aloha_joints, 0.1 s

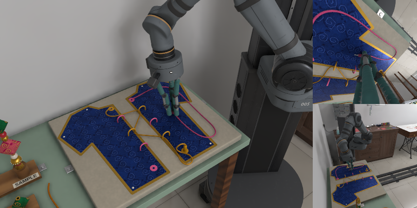R joints 41 71 34 106 -10 60 34, 79 -401 24, 14 13 -98, -24 97 10, 12. Torso joints 655. Base. Camera 801 -478 715, -74 2 -67, 5 100 -2
[0.720, 1.246, 0.587, 1.848, -0.179, 1.039, 0.595, 0.09, 0.655, 0.000, 0.000, 0.000]

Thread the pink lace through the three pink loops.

[0.811, 1.139, 0.629, 1.757, -0.266, 1.110, 0.328, 0.06, 0.655, 0.000, 0.000, 0.000]
